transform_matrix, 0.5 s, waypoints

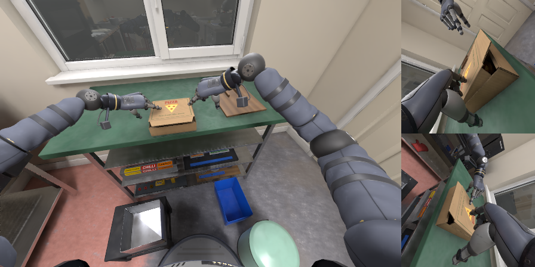R 591 -12 135, 40 13 -91, 1 99 15, 71, tips 15 -12 123, 15 104 124, 6 44 74, -10 40 66, -21 39 59. L 644 242 59, 50 -20 -84, -21 91 -34, 63, tips 15 6 125, 15 -101 125, 6 -44 74, -10 -40 66, -22 -39 60. Base. Head 0 46. Camera 131 0 444, 70 0 -72, 0 -100 0
right matrix: -0.918 0.006 0.396 0.591 0.065 0.989 0.134 -0.012 -0.391 0.149 -0.908 0.135; gripper: 0.071; thumb: 0.015 -0.012 0.123; index: 0.015 0.104 0.124; middle: 0.006 0.044 0.074; ring: -0.010 0.040 0.066; little: -0.021 0.039 0.059
left matrix: -0.837 -0.210 0.505 0.644 -0.350 0.915 -0.200 0.242 -0.420 -0.345 -0.840 0.059; gripper: 0.063; thumb: 0.015 0.006 0.125; index: 0.015 -0.101 0.125; middle: 0.006 -0.044 0.074; ring: -0.010 -0.040 0.066; little: -0.022 -0.039 0.060
base: 0.000 0.000 0.000
head: 0.000 0.800

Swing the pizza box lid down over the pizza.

right matrix: -0.997 -0.005 0.081 0.580 0.019 0.955 0.295 0.032 -0.079 0.296 -0.952 0.133; thumb: 0.016 -0.012 0.123; index: 0.015 0.105 0.124; little: -0.021 0.040 0.059
left matrix: -0.858 -0.205 0.471 0.639 -0.291 0.950 -0.116 0.252 -0.424 -0.237 -0.874 0.066; gripper: 0.059; thumb: 0.015 0.005 0.124; index: 0.015 -0.097 0.126; little: -0.021 -0.039 0.060
